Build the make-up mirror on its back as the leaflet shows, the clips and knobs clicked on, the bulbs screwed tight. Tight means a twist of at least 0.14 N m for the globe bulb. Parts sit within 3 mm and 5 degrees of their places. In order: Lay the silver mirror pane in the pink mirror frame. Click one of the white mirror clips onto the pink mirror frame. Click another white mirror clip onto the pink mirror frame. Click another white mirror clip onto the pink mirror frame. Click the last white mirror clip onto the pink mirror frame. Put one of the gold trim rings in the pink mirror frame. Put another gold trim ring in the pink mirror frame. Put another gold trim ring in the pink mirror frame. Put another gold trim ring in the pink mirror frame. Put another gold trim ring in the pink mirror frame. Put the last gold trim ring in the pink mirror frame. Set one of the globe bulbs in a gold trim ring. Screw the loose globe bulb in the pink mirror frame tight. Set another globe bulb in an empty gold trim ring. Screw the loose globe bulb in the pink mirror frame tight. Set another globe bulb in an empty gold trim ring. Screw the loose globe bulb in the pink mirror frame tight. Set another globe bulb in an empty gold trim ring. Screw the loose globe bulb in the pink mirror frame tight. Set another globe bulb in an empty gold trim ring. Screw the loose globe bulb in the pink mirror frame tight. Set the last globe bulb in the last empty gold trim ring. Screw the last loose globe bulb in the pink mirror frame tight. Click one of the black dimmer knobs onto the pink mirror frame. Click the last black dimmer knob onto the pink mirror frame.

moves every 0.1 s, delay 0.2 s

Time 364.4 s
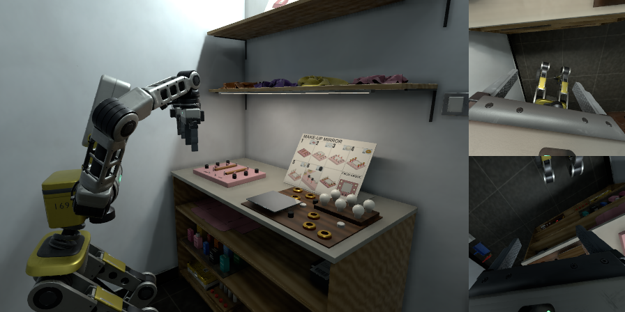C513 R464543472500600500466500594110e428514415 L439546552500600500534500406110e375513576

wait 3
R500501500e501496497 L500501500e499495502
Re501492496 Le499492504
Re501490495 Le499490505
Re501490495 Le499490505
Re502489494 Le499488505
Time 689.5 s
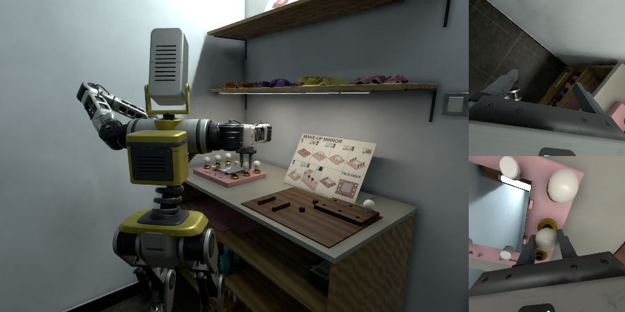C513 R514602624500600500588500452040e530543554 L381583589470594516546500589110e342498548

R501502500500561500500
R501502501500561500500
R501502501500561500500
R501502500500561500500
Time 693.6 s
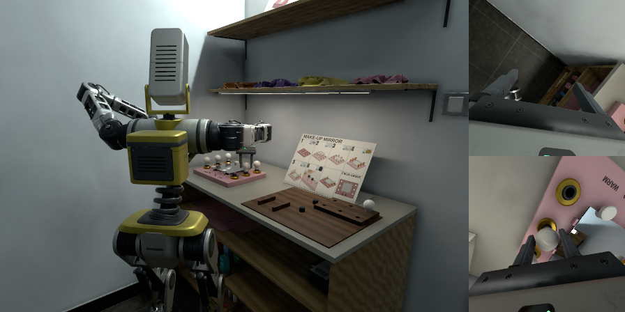C513 R514603624500600500400500506048e530543554 L381583589470594516546500589110e342498548

R500500500500499500496
hold
R501500500500501500496
hold
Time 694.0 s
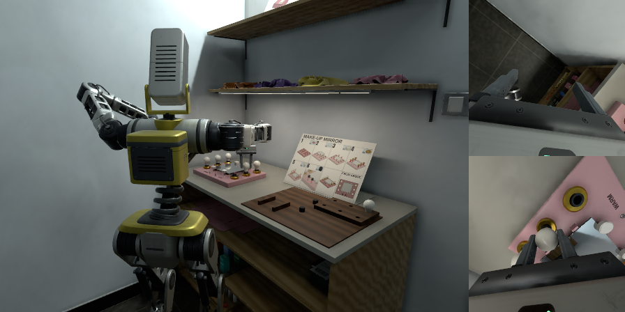C513 R514603624500600500400500491041e530543554 L381583589470594516546500589110e342498548

R501500500500500500496
hold
hold
R501501500500525500500
R501501500500550500500
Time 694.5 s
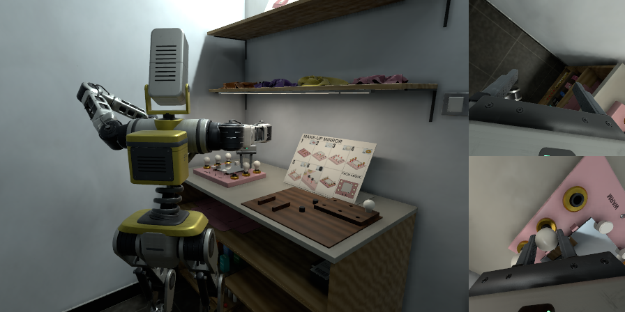C513 R514603624500600500400500491040e530543554 L381583589470594516546500589110e342498548

R501501500500560500500
R501501500500560499500
R501501500500560499500
R501501500500560500500
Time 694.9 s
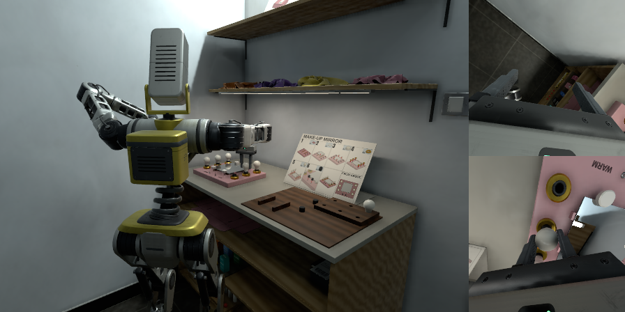C513 R514603624500600500412500548040e530543554 L381583589470594516546500589110e342498548

R501501500500560500500
R501501501500560499500
R501501501500560499500
R501501501500560500500
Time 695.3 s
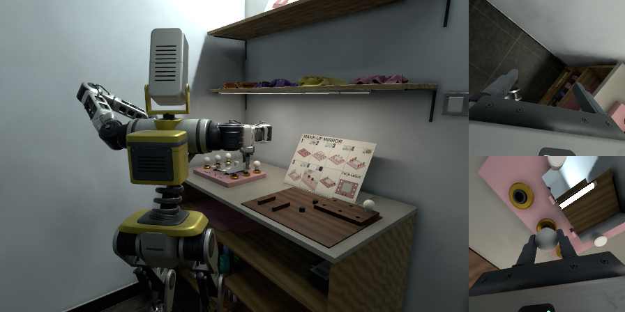C513 R514603624500600500483500598040e530543553 L381583589470594516546500589110e342498548

R501501501500560500500
R501501501500561500500
R501501501500561500500
R501501501500560500500
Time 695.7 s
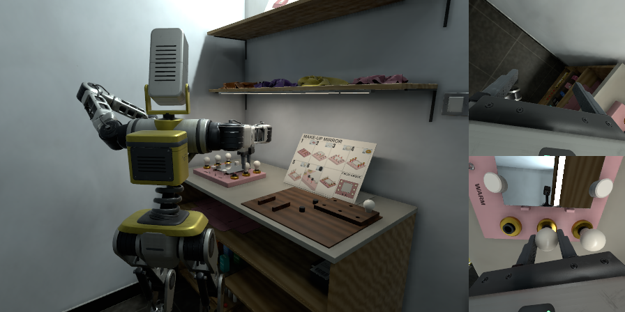C513 R514603624500600500566500575040e530544553 L381583589470594516546500589110e342498548

R501501501500560500500
R501501501500560500500
R501501501500560500500
R501501501500560500500
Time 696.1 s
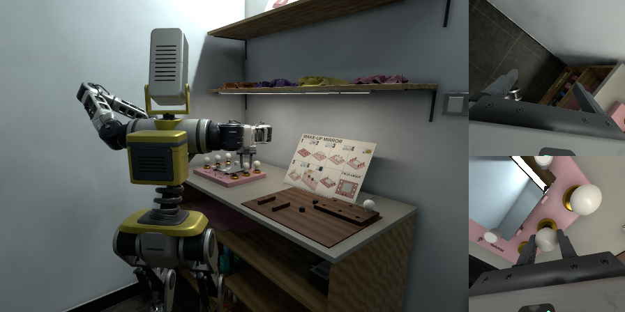C513 R514603624500600500600500495040e530544553 L381583589470594516546500589110e342498548

R501501501500561500500e499498502
R501501501500561499500
R501501501500560499500
R501501501500560500500
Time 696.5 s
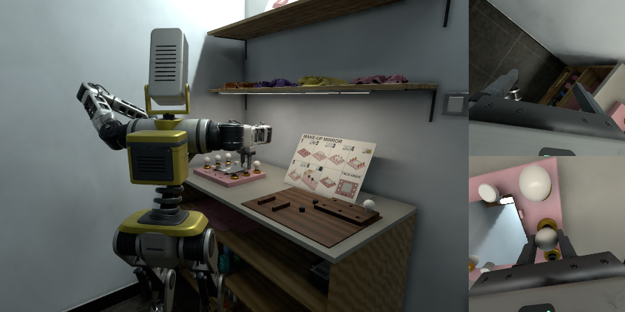C513 R514603624500600500558500419040e530544553 L381583589470594516546500589110e342498548

R501501501500560500500
R502501501500560500500
R501501501500560500500
R501501500500557500500
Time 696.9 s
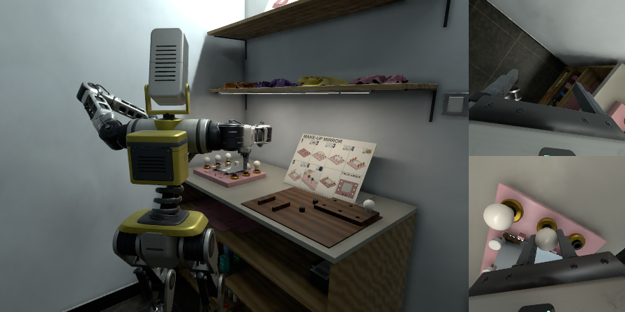C513 R514604624500600500473500404040e530544553 L381583589470594516546500589110e342498548

R501501500500537500500
R501501500500515500510
R501501500500504500509
hold
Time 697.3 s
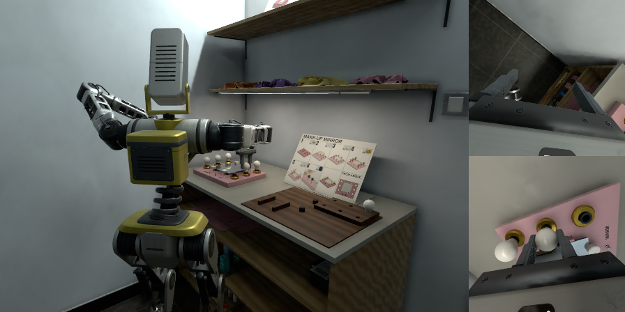C513 R514604624500600500414500449040e530545553 L381583589470594516546500589110e342498548

hold
hold
hold
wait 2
R499500501
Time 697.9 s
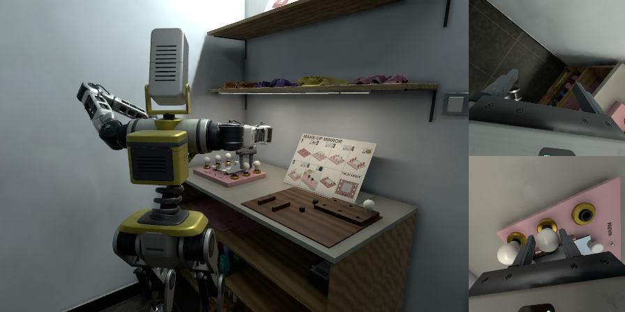C513 R514604624500600500412500452049e531545553 L381583589470594516546500589110e342498548

hold
hold
hold
R500499500500475500500
R500499500500450500500
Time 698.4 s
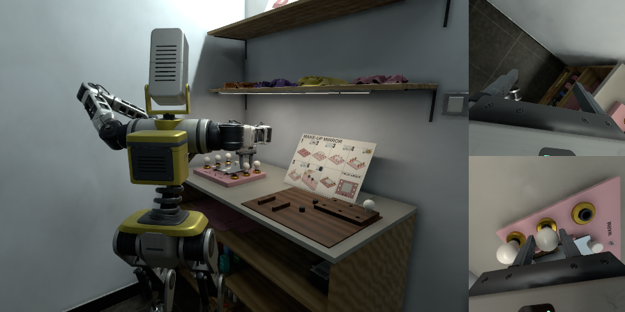C513 R514604624500600500412500452049e530545554 L381583589470594516546500589110e342498548

R500500500500441500500
R500500500500440500500
R500500500500440500500
R500500500500440499500
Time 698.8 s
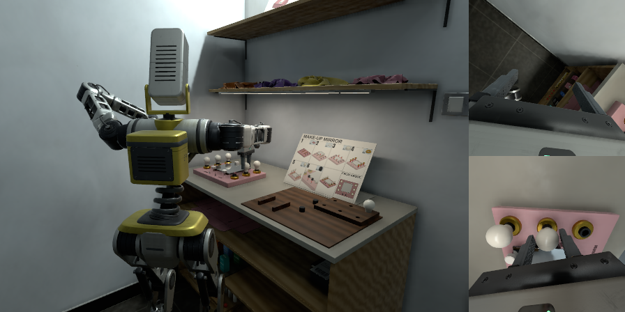C513 R514604624500600500453500412049e530544554 L381583589470594516546500589110e342498548

R500500500500440499500
R500500500500440500500
R500500500500440501500
R501500500500440500500
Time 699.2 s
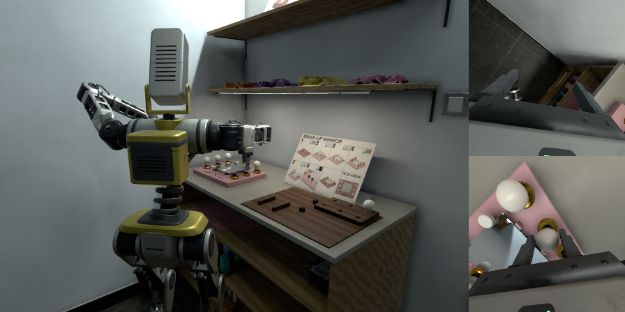C513 R514604624500600500540500408049e530544554 L381583589470594516546500589110e342498548

R501500500500440500500
R500500500500440500500
R500499500500440500500
R500499500500440500500
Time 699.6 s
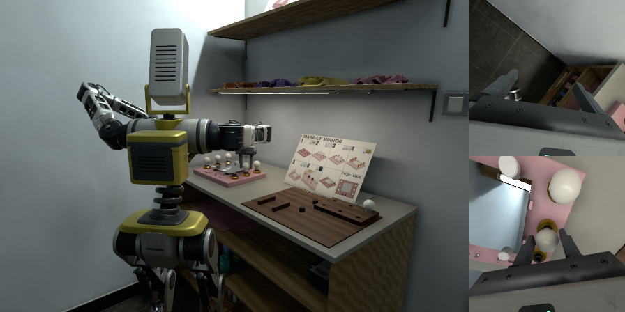C513 R514604624500600500597500474049e530544554 L381583589470594516546500589110e342498548

R500500500500440500500
R500501500500440500500
R500500500500440500500
R500500500499440500500
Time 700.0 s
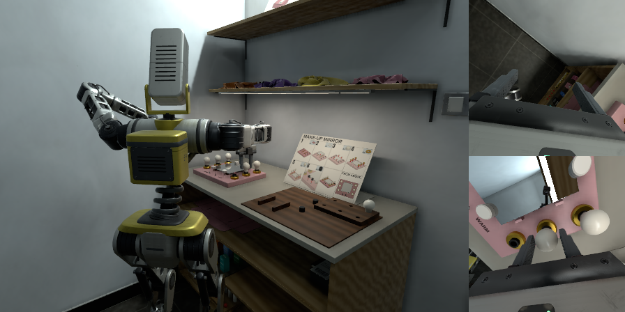C513 R514604624500600500580500560049e530544554 L381583589470594516546500589110e342498548

R500500500499440500500
R499500500500440501500
R500500500500440501500
R500500500500440500500
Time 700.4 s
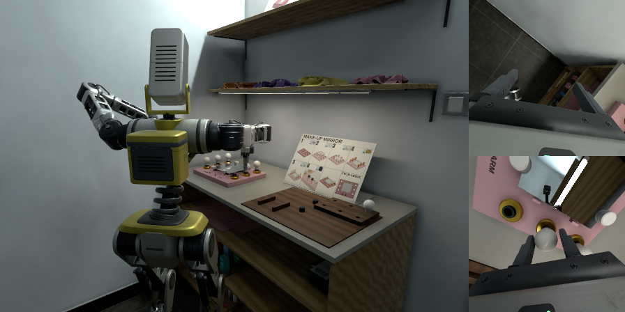C513 R514604624500600500503500600049e530543554 L381583589470594516546500589110e342498548

R500500500500440500500
R500500500500440500500
R501500500500440500500
R500500500500444500500
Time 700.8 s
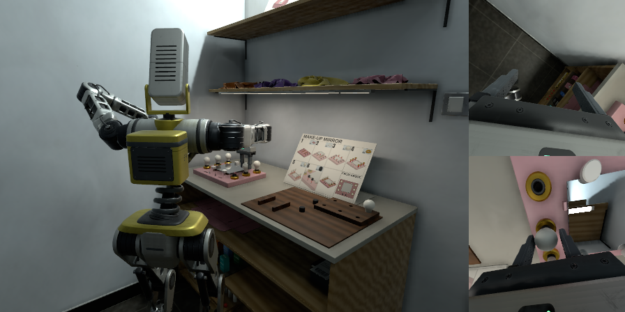C513 R514604624500600500424500565049e530543554 L381583589470594516546500589110e342498548

R500500500500463500500
R500500500500484500496
hold
R500500500500500500496
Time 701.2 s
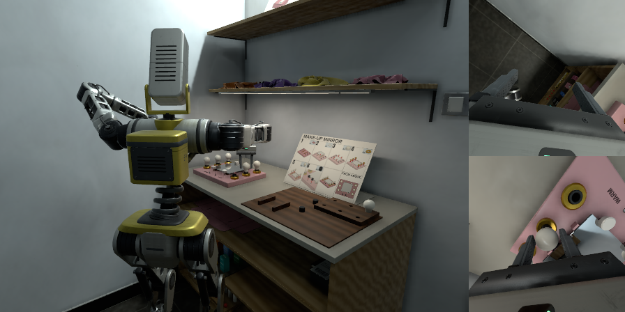C513 R514604624500600500400500495049e530543554 L381583589470594516546500589110e342498548

hold
R500500500500500500496
hold
R500500500500501500496
hold
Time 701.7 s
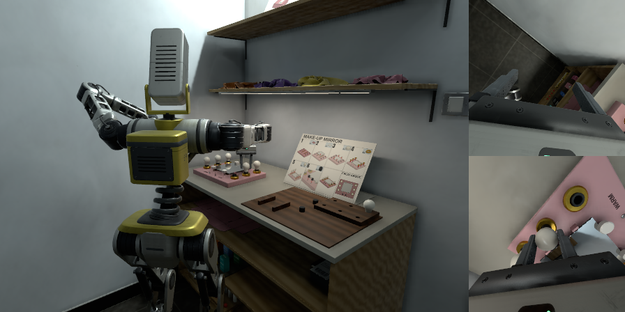C513 R514604624500600500400500491040e530543554 L381583589470594516546500589110e342498548

R500500500500500500500
hold
hold
R500501500500525500500
R500501500500550500500
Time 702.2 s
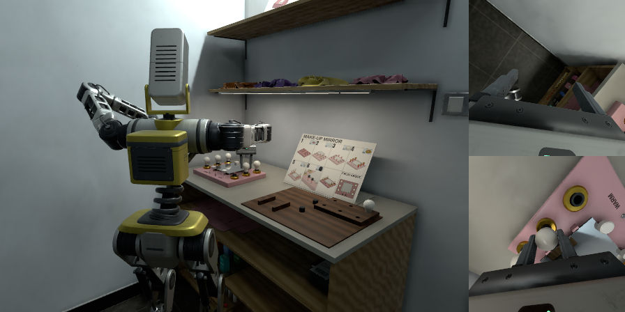C513 R514604624500600500400500492040e530543554 L381583589470594516546500589110e342498548

R500501500500559500500
R500501500500560500500
R500501500500560500500
R500501500500560500500
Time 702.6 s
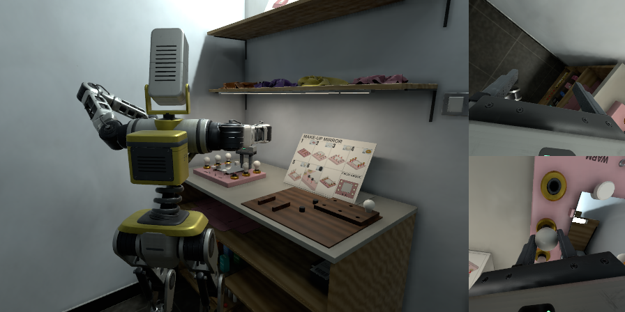C513 R514604624500600500418500558040e530543554 L381583589470594516546500589110e342498548

R499501500500560500500
R499501500500560500500
R499501501500560500500
R499501501500560500500
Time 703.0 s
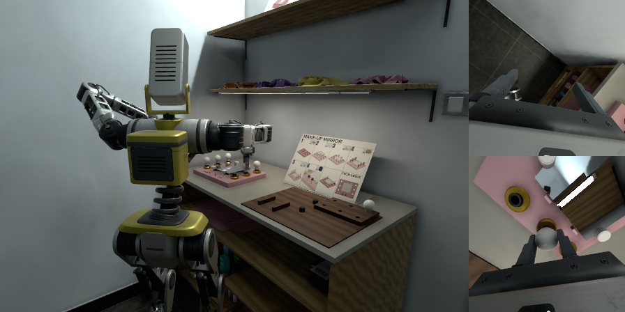C513 R514604624500600500494500600040e530544553 L381583589470594516546500589110e342498548

R499501501500560500500
R499501501500560500500
R499501502500560500500
R500501502500560500500
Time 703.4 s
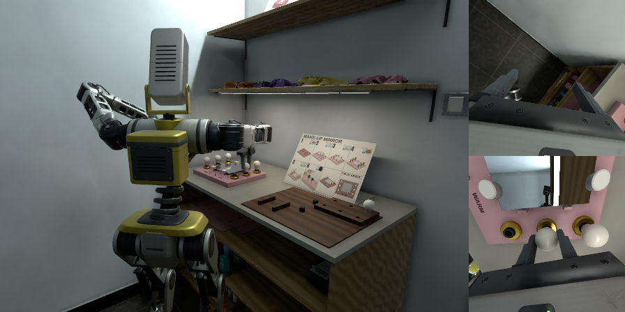C513 R514604623500600500574500567040e530544553 L381583589470594516546500589110e342498548

R500501502500560500500
R500501502501560500500
R500501502501560500500
R500501502501561500500e500498501
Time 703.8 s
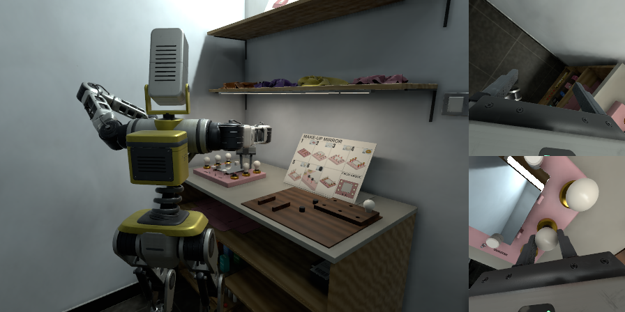C513 R514604623500600499599500484040e530544554 L381583589470594516546500589110e342498548

R501501502500561500500
R501501502500560500500
R501501502500560499500
R501501501500560499500
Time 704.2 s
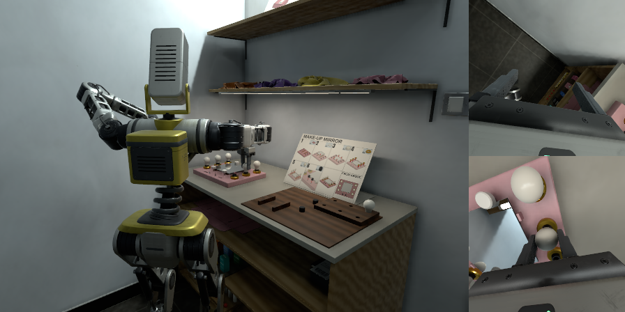C513 R514604624500600500549500413040e530544554 L381583589470594516546500589110e342498548

R501501501500560500500
R501501501500560500500
R501501501500561499500
R501501501500557499500
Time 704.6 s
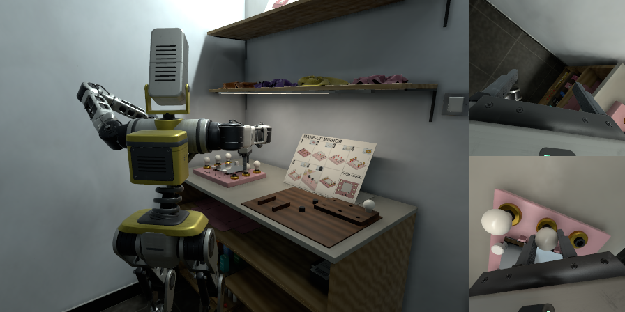C513 R514604624500600500462500407040e530544554 L381583589470594516546500589110e342498548

R501501500500537500500
R501501500500515500510
R501501500500504500508
hold
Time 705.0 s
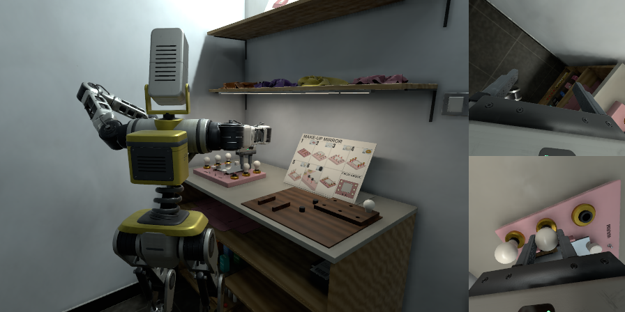C513 R514604624500600500413500451043e530545554 L381583589470594516546500589110e342498548

hold
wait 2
R500499500500475500500
R500499500500450500500
R500500500500441500500
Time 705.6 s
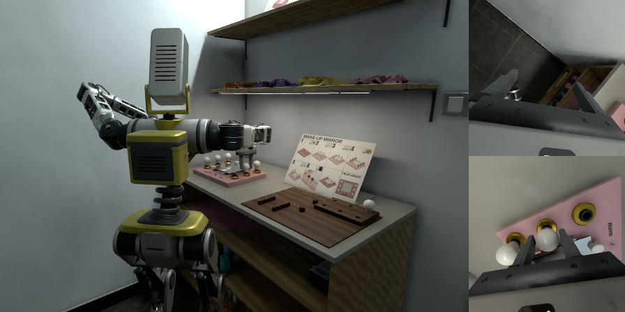C513 R514605624500600500414500448048e530545554 L381583589470594516546500589110e342498548

R500500500500440500500
R500500500500440500500
R500500500500440500500
R500500500500440500500
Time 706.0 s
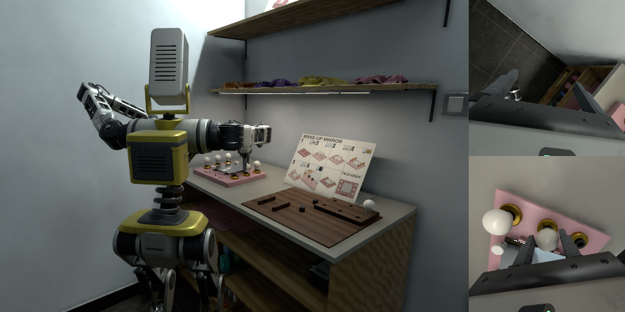C513 R514604624500600500485500401048e530545554 L381583589470594516546500589110e342498548

R500500500500440500500
R500500500500440500500
R500500500500442500500
R500500500500455500500
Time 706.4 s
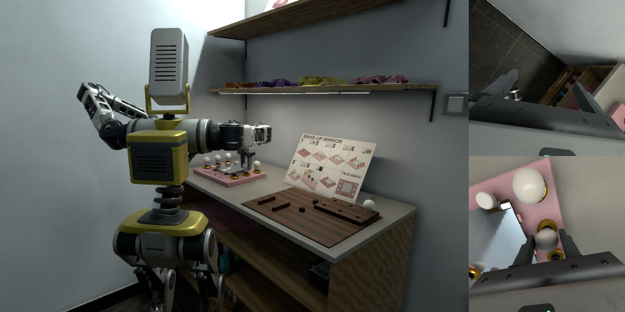C513 R514604624500600500568500427048e530544554 L381583589470594516546500589110e342498548

R500500500500471500494
R500500501500486500500
R500500501500496500494
hold
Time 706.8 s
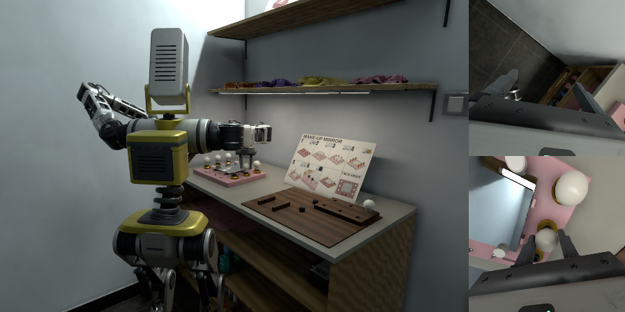C513 R514604624500600500597500476042e530544554 L381583589470594516546500589110e342498548

R500500500500500500494
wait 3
R500500500500508500500
R500500500500518500500
R500500500500535500500
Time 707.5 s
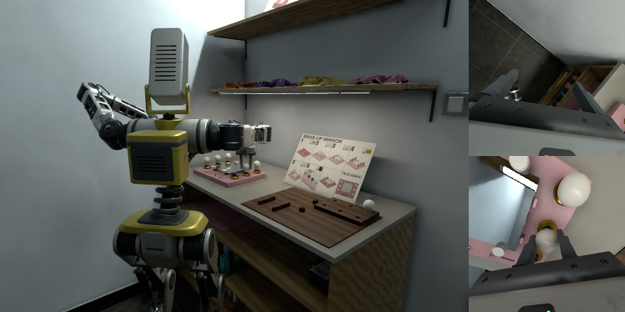C513 R514604624500600500597500477039e530544554 L381583589470594516546500589110e342498548

R500500500500551500500
R500500500500559500500
R499500500500560500500
R499500500500560500500
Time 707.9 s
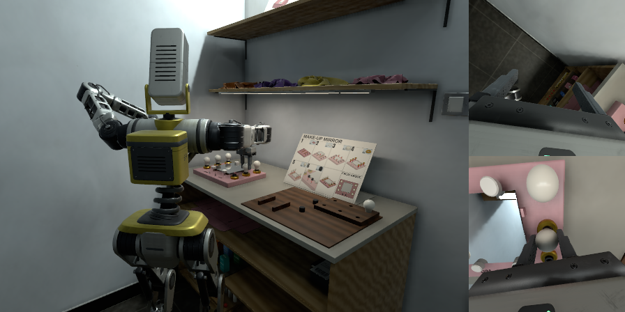C513 R514605624500600500567500426039e530544554 L381583589470594516546500589110e342498548

R499500501500560500500
R499500501500560500500
R499500501501561500500
R499500501501562500500
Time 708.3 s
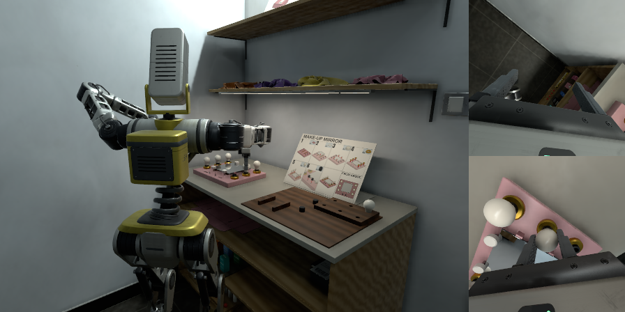C513 R514605624500600500485500401039e530545554 L381583589470594516546500589110e342498548

R501500501500558500500
R501500500500538500500
R501500500500516500504
hold
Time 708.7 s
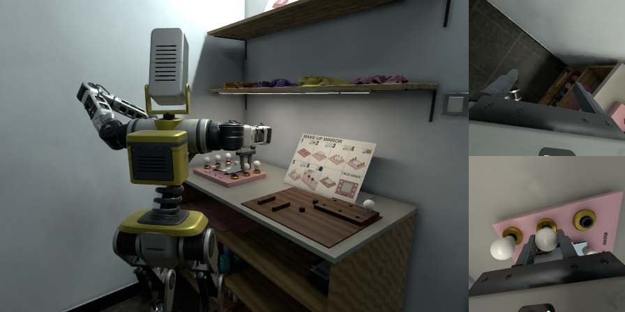C513 R514605624500600500418500443041e530545554 L381583589470594516546500589110e342498548

R500500501500502500504
hold
hold
R500500501500501500514
hold
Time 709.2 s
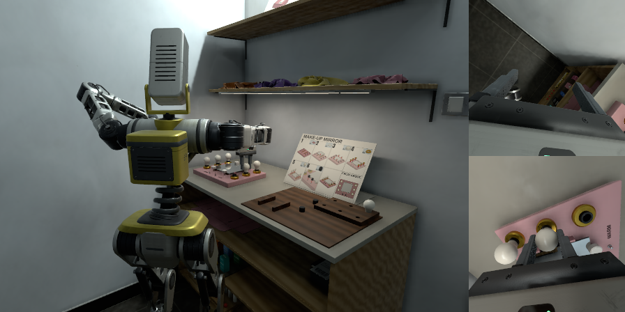C513 R514605624500600500414500448040e530545554 L381583589470594516546500589110e342498548

hold
hold
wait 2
R500494500
R501487499
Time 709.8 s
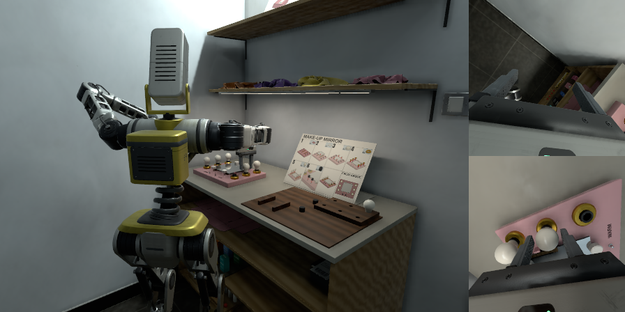C513 R514605624500600500414500449054e530545554 L381583589470594516546500589110e342498548

R506480493500497500500
R513477486500494500500
R523479477500490500500
R531484468500487500500e540490472
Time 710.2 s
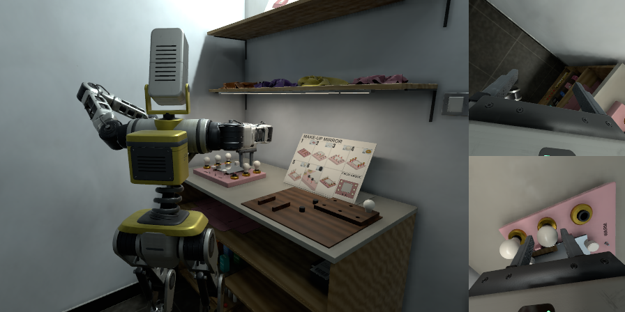C513 R515600623500600500415500448054e532543553 L381583589470594516546500589110e342498548

R535489463500485500500
R536494461499484500500
R536497461499484500500
R537499461499484500504
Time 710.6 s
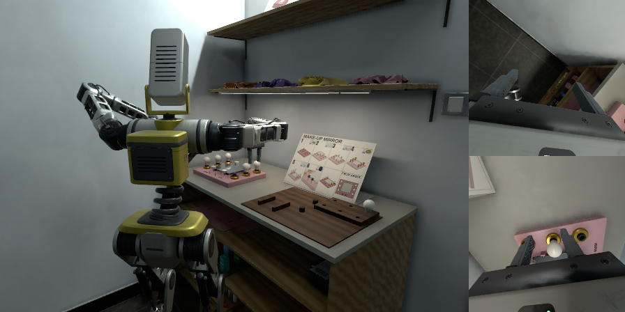C513 R527592610500600501426501433054e548539541 L381583589470594516546500589110e342498548

R537501461499484500500
R537502462500484501500
R537502462500484501500
R537502461499484500500
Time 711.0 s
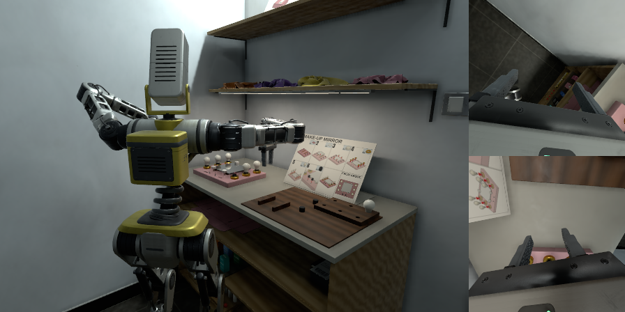C513 R544592594501600500444501417058e562539524 L381583589470594516546500589110e342498548

R536502462499484500500
R536502462500484500500
R537503462500484500500
R537503462500484500500
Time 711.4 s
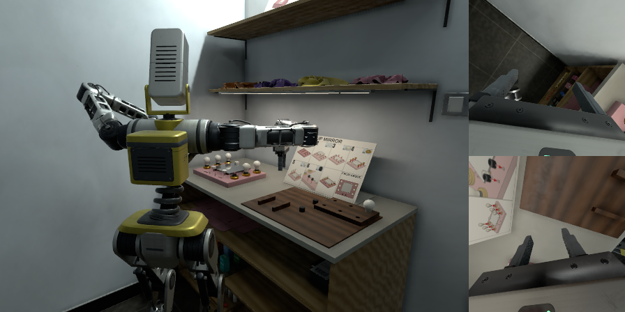C513 R560592577500600500466500406058e569539505 L381583589470594516546500589110e342498548

R537502462500484500500
R536502461499484499500
R536502461499484499500
R537502462500484500500
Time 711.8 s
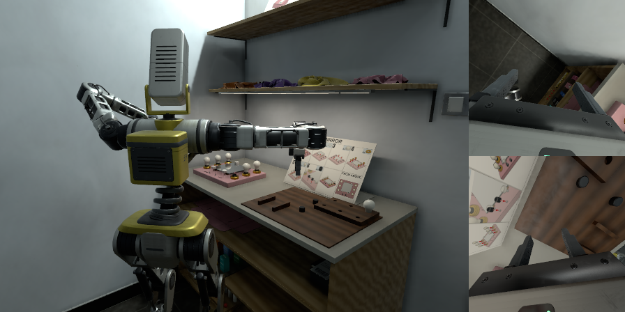C513 R576594560500600501489501401058e571538488 L381583589470594516546500589110e342498548

R537502462500484500500
R537503461500484500500
R537503462500484500500
R536502462500483500500e496500482
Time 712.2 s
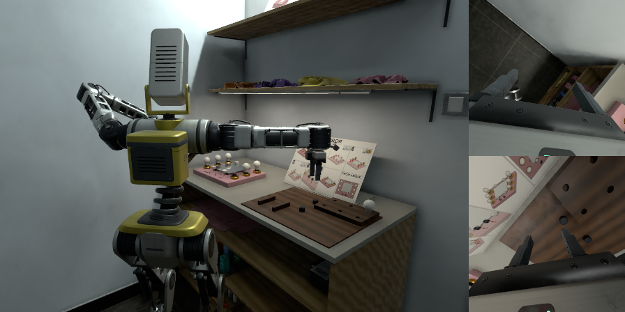C513 R592594544500600500513500401058e570536475 L381583589470594516546500589110e342498548

R536502462500483500500e497501486
R537502461500484500500e498502490
R537503461500484499500
R536504462500483499500
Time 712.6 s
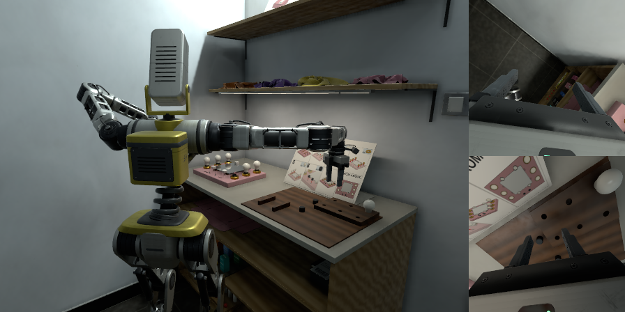C513 R608595527499600500537501407058e569535467 L381583589470594516546500589110e342498548

R535504463499484499500
R533504466499485500500
R526505473500488500500
R518506482500492499500
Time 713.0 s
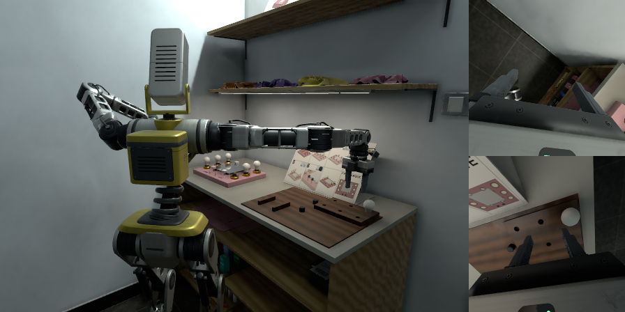C513 R624597510500600500558500418058e568535466 L381583589470594516546500589110e342498548

R510506490500496499500
R503505497
R500503500
hold
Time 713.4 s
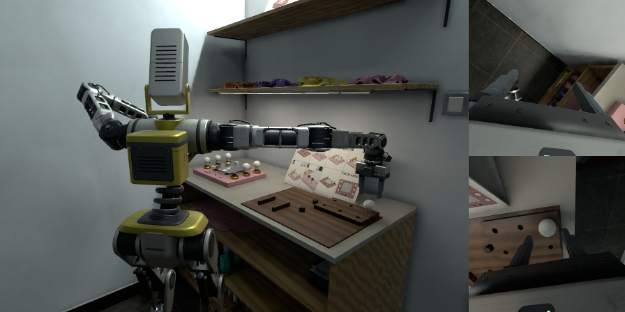C513 R633599502500600500568500426058e569536469 L381583589470594516546500589110e342498548

hold
R500506501500500500496
R500512501
R501518501500500500497
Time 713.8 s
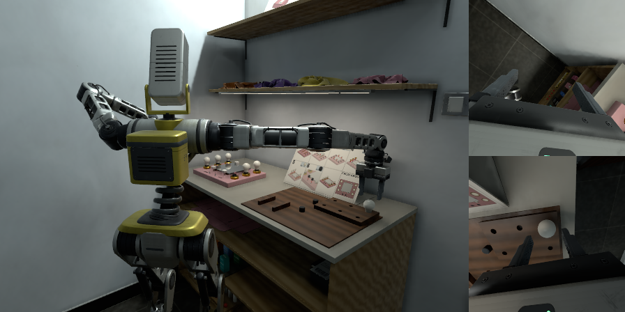C513 R633600502500600500568500426058e569536469 L381583589470594516546500589110e342498548

R501522500
R500520500
R500514501
R500507500
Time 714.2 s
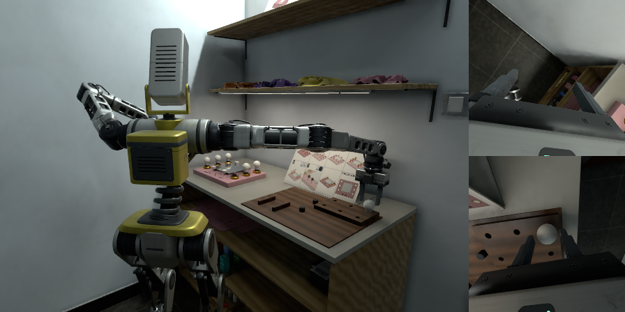C513 R633608502500600500568500426051e570537472 L381583589470594516546500589110e342498548

R500503500
hold
R500500500500500500496
hold
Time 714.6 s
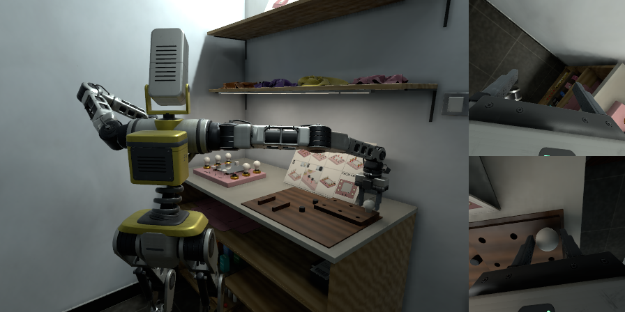C513 R633612502500600500568500426051e570537473 L381583589470594516546500589110e342498548

R500499500500500500496
hold
R500500500500500500496
hold
